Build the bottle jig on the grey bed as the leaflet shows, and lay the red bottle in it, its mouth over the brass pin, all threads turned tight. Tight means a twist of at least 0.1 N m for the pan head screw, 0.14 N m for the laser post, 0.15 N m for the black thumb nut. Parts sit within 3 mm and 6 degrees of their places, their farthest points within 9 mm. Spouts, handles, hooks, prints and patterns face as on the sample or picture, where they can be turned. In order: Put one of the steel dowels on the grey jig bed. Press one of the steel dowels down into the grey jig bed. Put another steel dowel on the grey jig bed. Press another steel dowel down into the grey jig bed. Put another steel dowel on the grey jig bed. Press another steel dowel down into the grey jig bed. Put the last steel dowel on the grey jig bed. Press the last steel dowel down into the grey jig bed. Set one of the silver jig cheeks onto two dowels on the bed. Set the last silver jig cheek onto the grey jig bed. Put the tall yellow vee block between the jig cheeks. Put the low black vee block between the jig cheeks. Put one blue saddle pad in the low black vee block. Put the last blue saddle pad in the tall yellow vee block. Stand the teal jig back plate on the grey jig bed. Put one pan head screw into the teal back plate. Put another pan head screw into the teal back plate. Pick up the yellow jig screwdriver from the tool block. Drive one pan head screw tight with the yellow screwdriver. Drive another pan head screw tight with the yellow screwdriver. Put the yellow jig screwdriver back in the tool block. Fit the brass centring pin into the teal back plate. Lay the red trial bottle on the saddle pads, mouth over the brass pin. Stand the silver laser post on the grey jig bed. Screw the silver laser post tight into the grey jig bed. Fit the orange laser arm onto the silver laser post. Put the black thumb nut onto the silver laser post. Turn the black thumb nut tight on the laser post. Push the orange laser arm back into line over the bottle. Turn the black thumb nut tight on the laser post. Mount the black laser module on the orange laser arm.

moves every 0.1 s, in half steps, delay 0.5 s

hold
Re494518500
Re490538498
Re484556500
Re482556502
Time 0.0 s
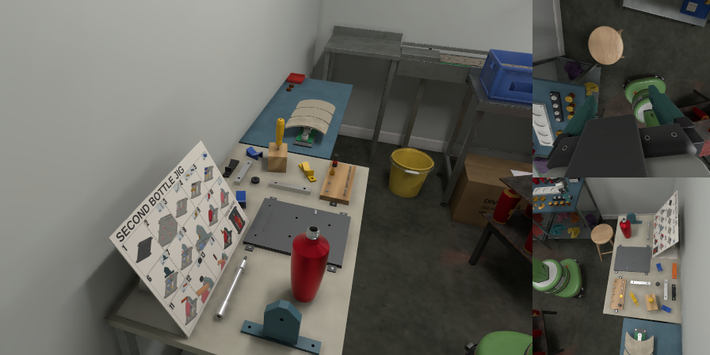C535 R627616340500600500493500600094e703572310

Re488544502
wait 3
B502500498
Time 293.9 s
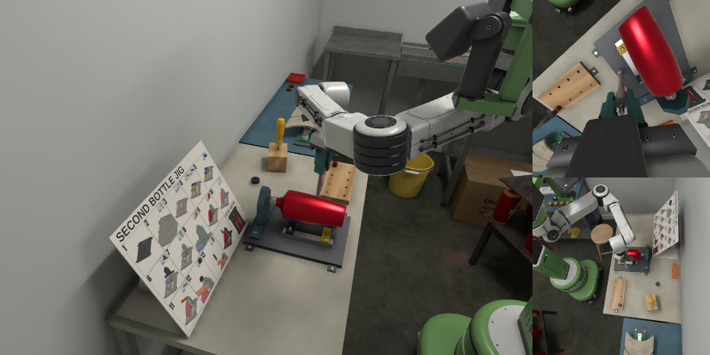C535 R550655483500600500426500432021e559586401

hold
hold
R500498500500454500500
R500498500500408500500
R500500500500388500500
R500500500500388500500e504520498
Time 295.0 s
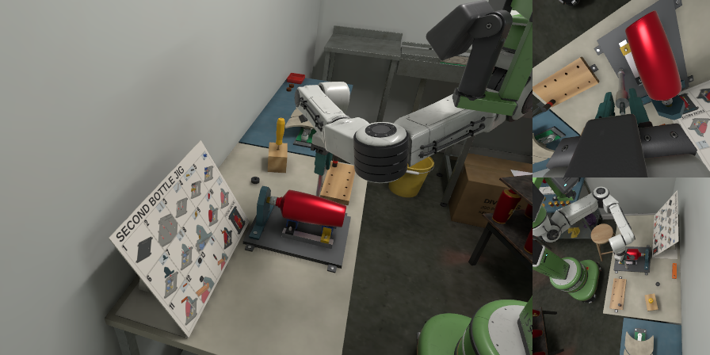C535 R550655483500600500452500412029e559589401

R500500500500388500500
R500500500500388500500
R502500500500386500500
R502500500500386500500e510532504
R500498500500388500500
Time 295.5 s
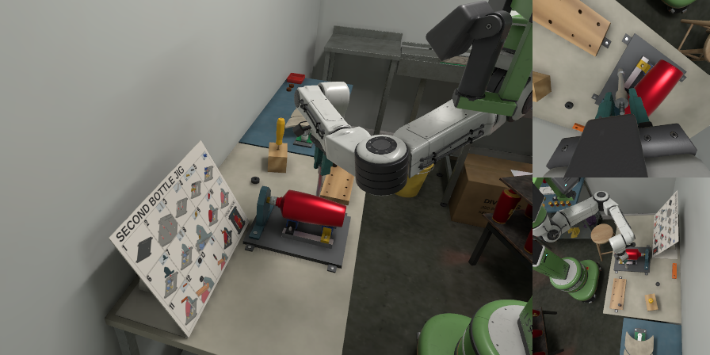C535 R550655483500600500550500413029e561596401

R500500500500388500500e500502502
R500500500500386500500e498496502
R500498500500386500500e498492500
R500498500500386500500e500500500
R500500500500388500500e502508502
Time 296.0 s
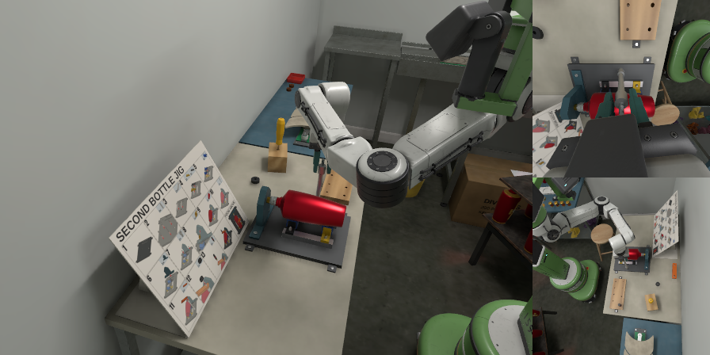C535 R550655483500600500600500498029e563604401

R500500500500388500500e498498500
R500498500500386500500e500500500
R500500500500386500500e498496500
R502500500502386500500e500498498
R502500500502388500500
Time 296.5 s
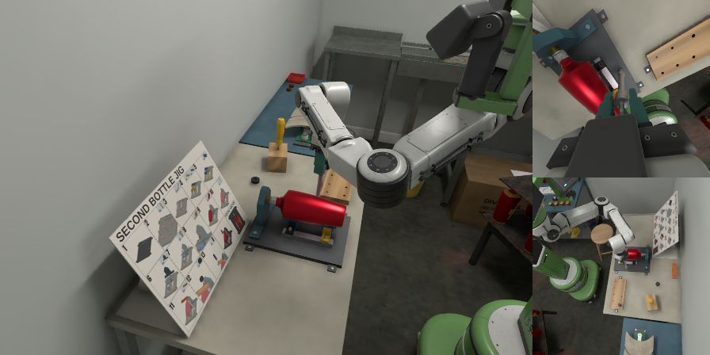C535 R550655483499600500553500585029e564605402

R500498500500388500500e500500500
R500500500500386498500e498494502
R500500500500386500500
R500500500500394500500
R500498500500432500500e508522504
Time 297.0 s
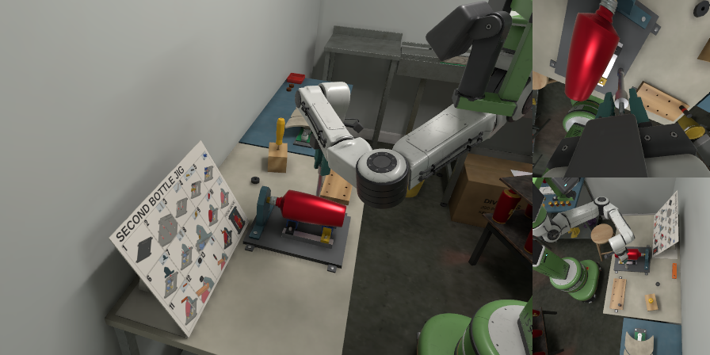C535 R550655483499600500455500589029e563605402

hold
R500500500
R500500500500500500471
hold
hold
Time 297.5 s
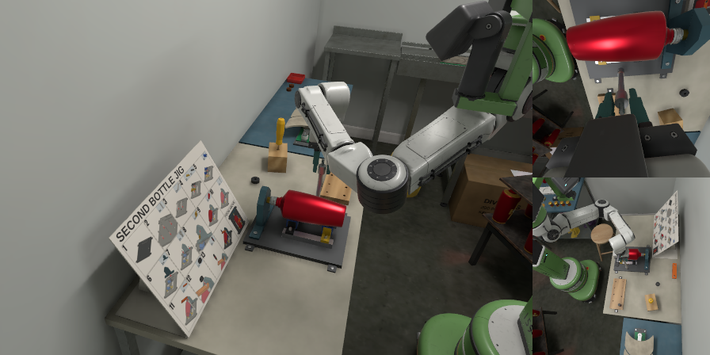C535 R550655483500600500401500513029e565609403

R502500500
hold
hold
R500500500500508500500
R500500500500546500500
R500500500500588500500e490470494
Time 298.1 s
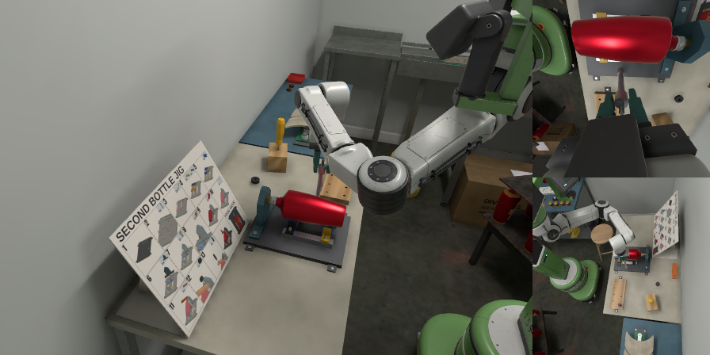C535 R550655483500600500400500508023e565610403

R500500500500610500500
R500500500500614500500e488462494
R500500500500614500500
R500500500500612502500e490466498
R500500500500612502500
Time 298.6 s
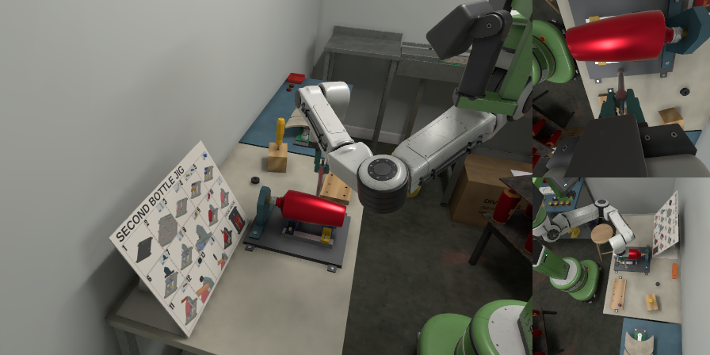C535 R550655483500600500405500530021e565609402

R500500500500614502500e492470500
R500500502500614502500
R500500502500614502500e492470500
R500500500500614502500
R500500500500614502500e494472500
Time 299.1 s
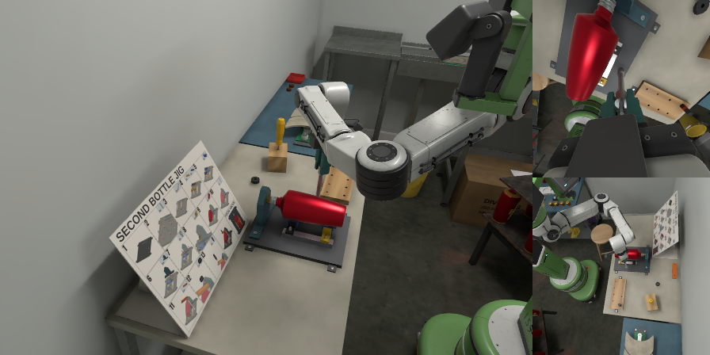C535 R550655483500600500476500597021e562600401

R500500500500614502500
R500500500500614500500
R500500500500614500500e494474504
R500500500500614500500
R500500500500614500500e502510498
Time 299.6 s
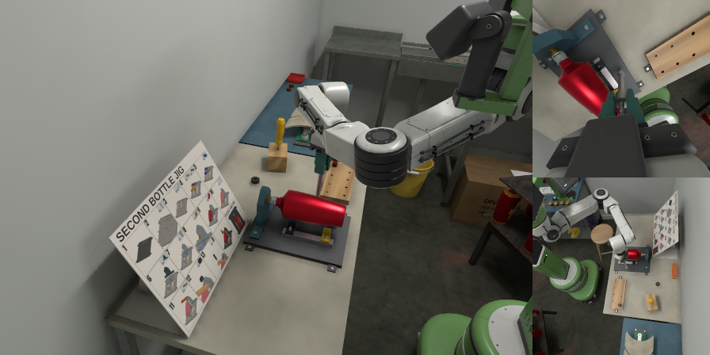C535 R550655483500600500571500571021e560592401

R500500500502614500500
R500500500502612500500
R502500502500612500500
R502500502500614500500e502508496
R500500500502614500500
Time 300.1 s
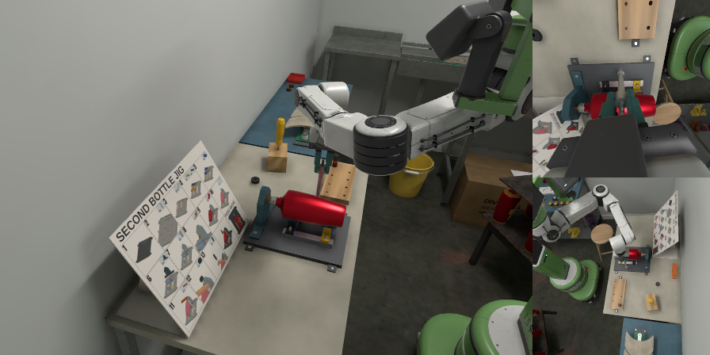C535 R550655483500600500597500475021e558586401

R500500500500614500500
R500500500500614500500
R500500500500614500500e500498498
R502500500500614500500
R500500500500614500500e502506496
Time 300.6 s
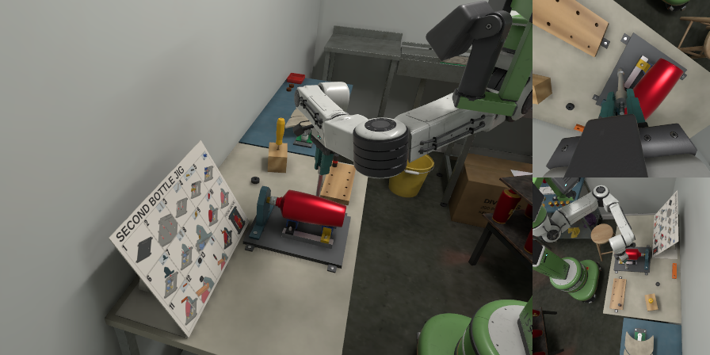C535 R550655483500600500528500404021e559587401

R500500500500606500510
R500500500500568500508
hold
R500500500500504500500
hold
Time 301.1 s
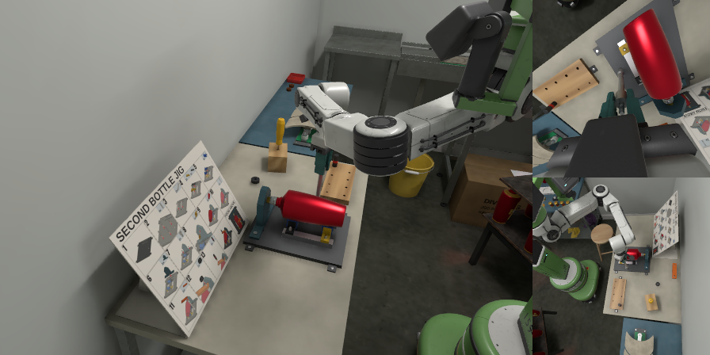C535 R550655483500600500432500427021e559586401

hold
hold
hold
R502500500500454500500
R502500500500408500500
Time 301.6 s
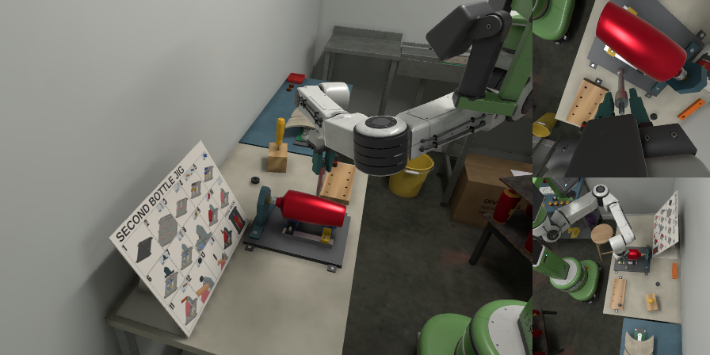C535 R550655483500600500409500459030e559586401

R500498500500388500500e504520498
R500498502500388500500
R500500500500388500500
R500500500500386500500e506524498
R500498500500386500500
R500500500500386500500
R500500500500388500500e506524500
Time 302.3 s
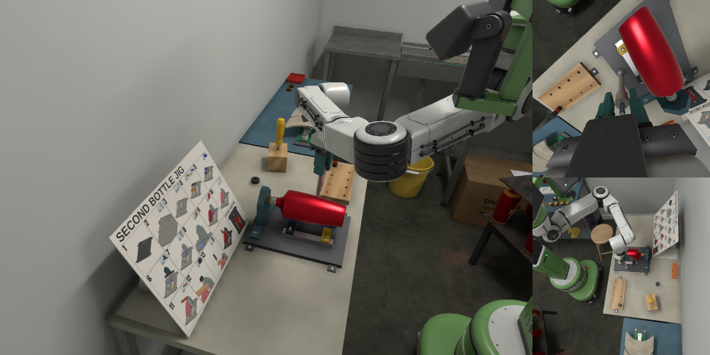C535 R550655483500600500441500419029e559589401

R502500500500388500500
R502500500500386500500
R500500500500386500500
R500498500500388500500
R500498500500388500500e508528506
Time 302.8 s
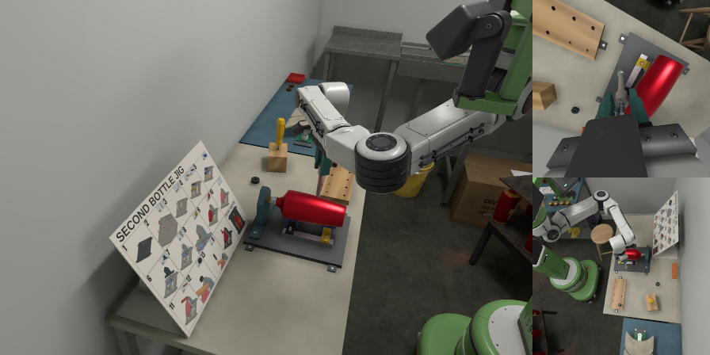C535 R550655483500600500539500408029e561596401

R500500500500386500500e502508502
R500500500500386500500e498496504
R500500500500388500500e500502502
R500500500500388500500e498496500
R500500500500386500500e502506500
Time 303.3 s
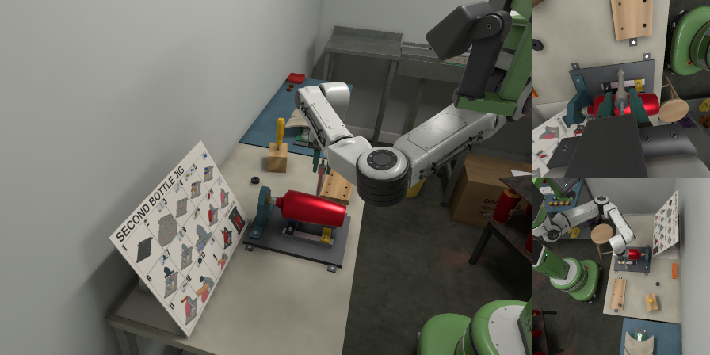C535 R550655483500600500599500486029e563604401

R500498500500386500500e498494500
R502498500500386500500e500500498
R502500500500388500500e502506500
R500500500502388500500e502502498
R500500500502386500500e502502500
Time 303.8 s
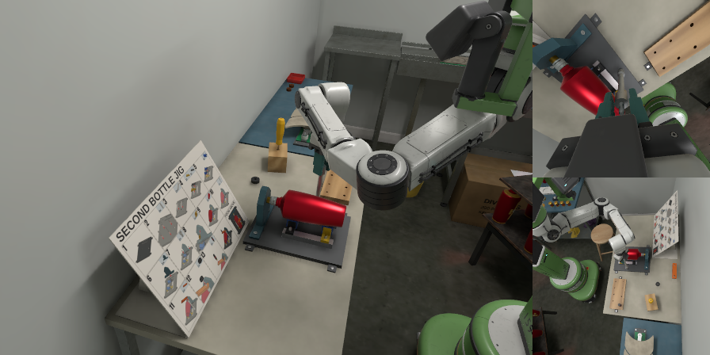C535 R550655483500600500564500577029e564606402

R500498500500386500500e496490498
R500500500500386498500e498496500
R500500500500386500500
R500500500500394500500
R502498500500434500500
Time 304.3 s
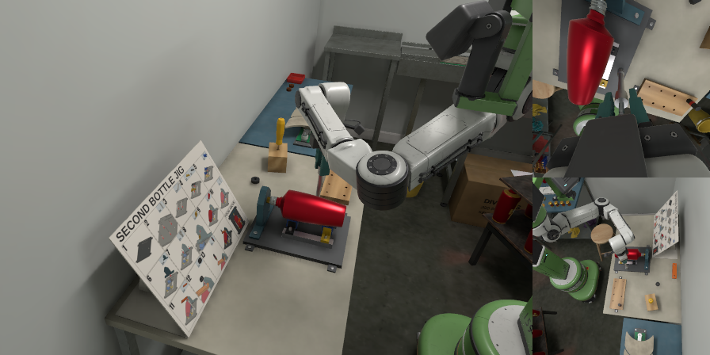C535 R550655483499600500467500594029e564606402

R500498500500474500500
R500500500
R500500500500500500471
hold
hold
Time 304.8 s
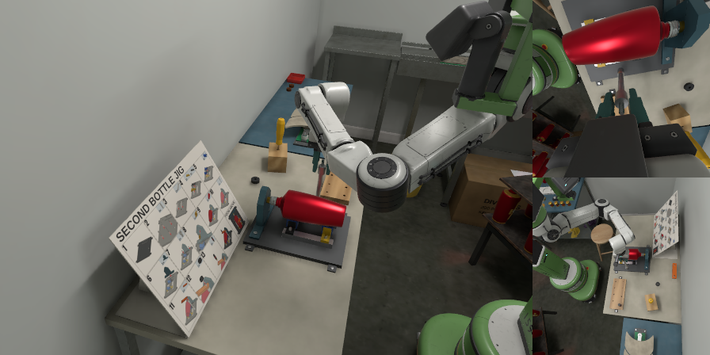C535 R550655483500600500402500521029e565609402

hold
hold
hold
R500500500500508500500
R500500500500546500500e494480494
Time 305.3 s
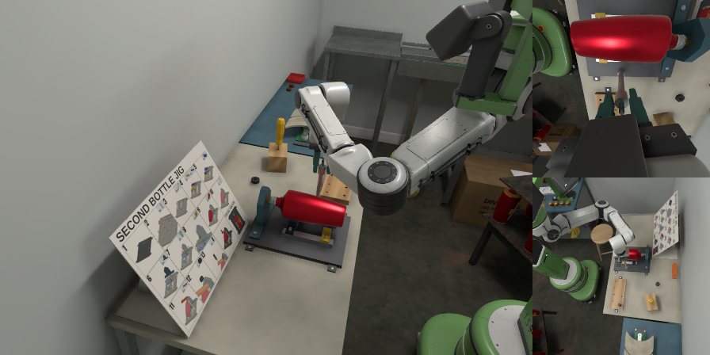C535 R550655483500600500400500510029e565610403

R500500500500588500500
R500500500500608500500e488462494
R500500500500612500500
R500500500500614502500e490466496
R500500500500614502500
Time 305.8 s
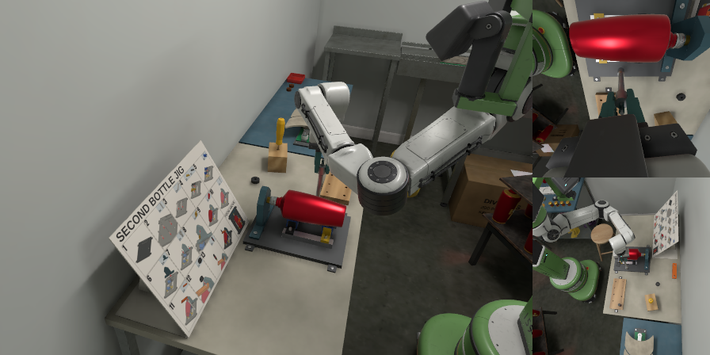C535 R550655483500600500401500516021e565610403

R500500500500614500500e490466498
R500500500500614502500
R500500500500614502500
R500500502500614502500e492470502
R500500502500614502500
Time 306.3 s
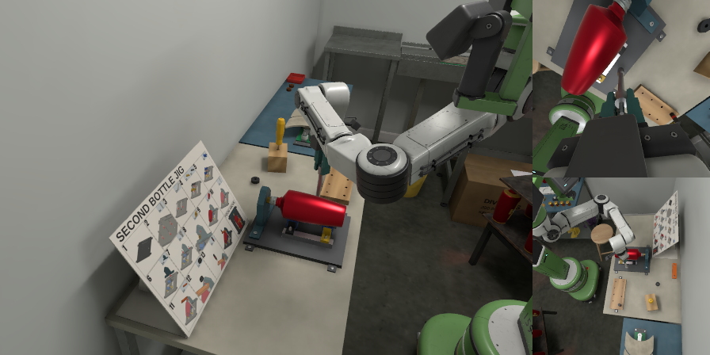C535 R550655483500600500458500591021e563602401

R500500500500612502500
R500500500500612502500e494474500
R500500500500614502500
R500500502500614502500
R500500502500614500500
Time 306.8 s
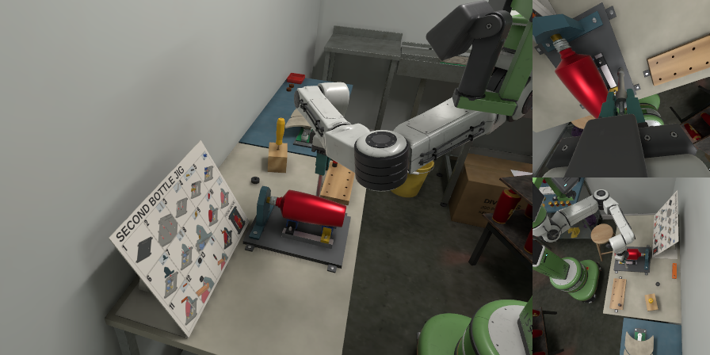C535 R550655483500600500557500582021e560594401

R500500500500614500500e502506498
R500500500502614500500
R500500500502614500500
R502500502500614500500
R502500502500612500500e500504498
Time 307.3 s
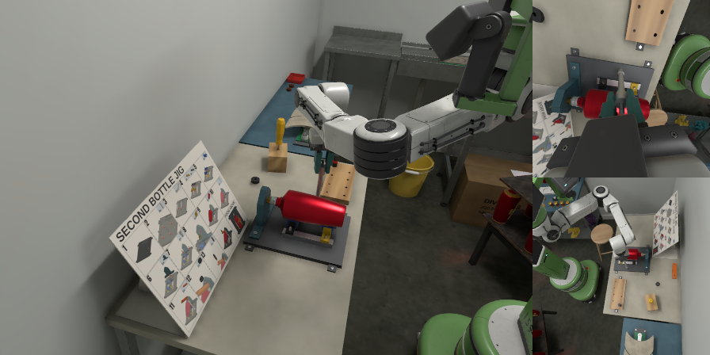C535 R550655483500600500600500494021e559588401

R502500500502612500500
R500500500500614500500
R500500500500614500500
R500500500500614500500e502504496
R502500500500614500500
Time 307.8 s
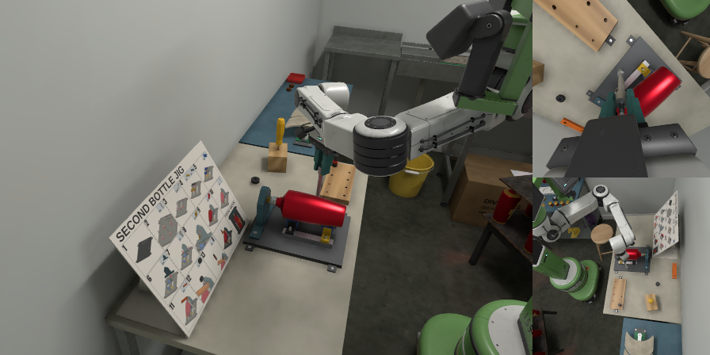C535 R550656483500600500546500411021e559586402

R500500500500614500500e502506496
R502500500500606500510
R500500500500568500508
hold
hold
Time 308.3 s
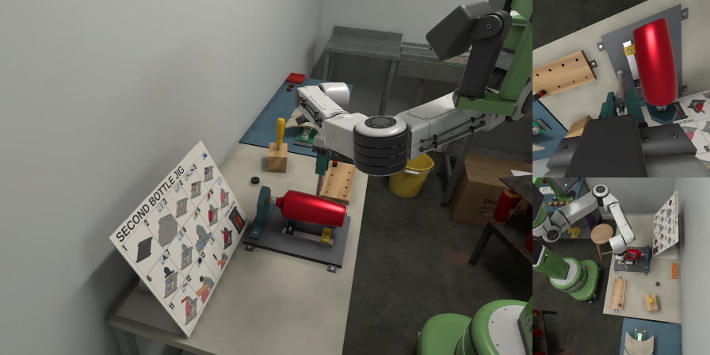C535 R550656483500600500448500415021e559586401

R500500500500500500500
hold
hold
hold
R502498500500454500500
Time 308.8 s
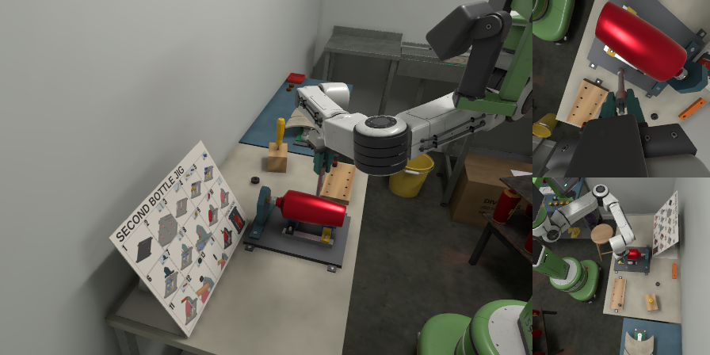C535 R550656483500600500408500460022e559586401

R502498500500408500500
R500500500500388500500e504520498
R500500502500388500500
R500500500500386500500
R500500500500386500500
R500500500500388500500e506522498
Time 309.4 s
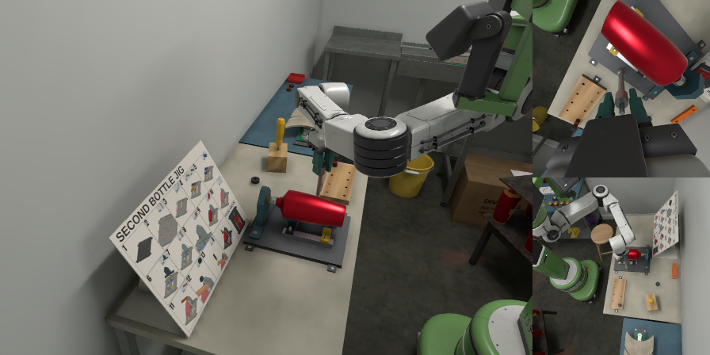C535 R550656483500600500419500442029e559587401

R500500500500388500500
R500498500500386500500
R502498500500386500500
R500500500500388500500e506524504
R500500500500388500500
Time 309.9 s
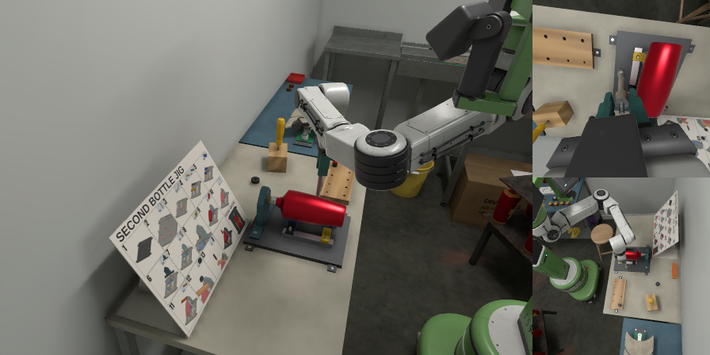C535 R550656483500600500508500400029e560593401

R500500500500386500500
R502500500500386500500
R500500500500386500500e504514504
R500498500500388500500e498496500
R500498500500388500500e498498504
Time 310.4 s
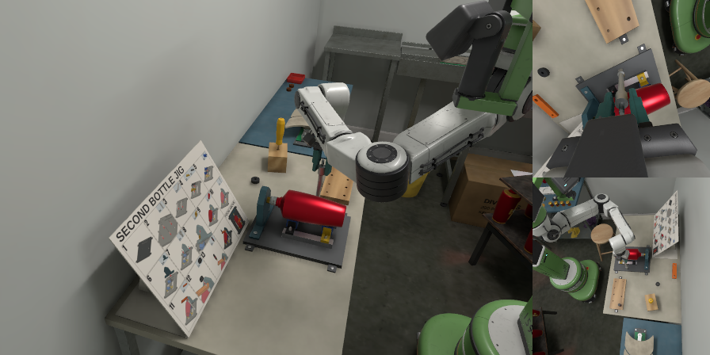C535 R550656483500600500589500455029e562600401

R500500500500386500500e498496500
R500500500500386500500
R500500500500388500500e500502500
R502500500502388498500e500496500
R500498500500386500500e500500498
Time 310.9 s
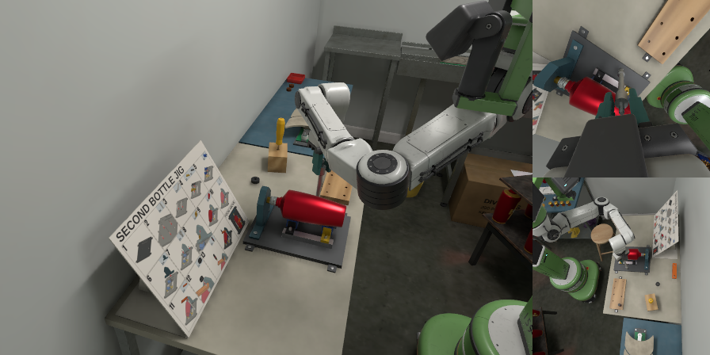C535 R550656483500600500585500553029e564606402

R500498500500386500500e500500500
R500500500500386500500e502504500
R500500500500386500500e498494498
R502500500500386500500e500500496
R502498500500388500500
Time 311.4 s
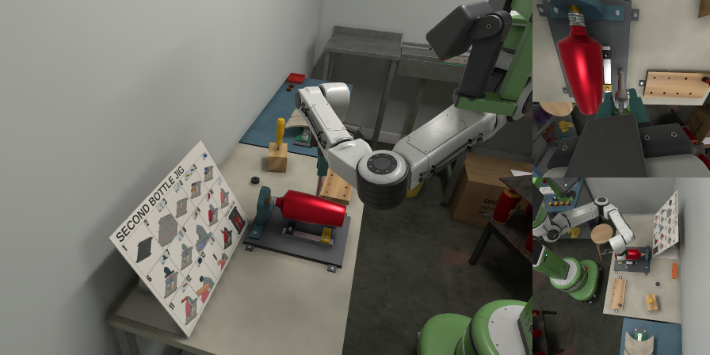C535 R550656483500600500498500600029e564606402

R500498500502396500500e512532504
R500500500502432500500
R500500500
hold
R500500500498500500471
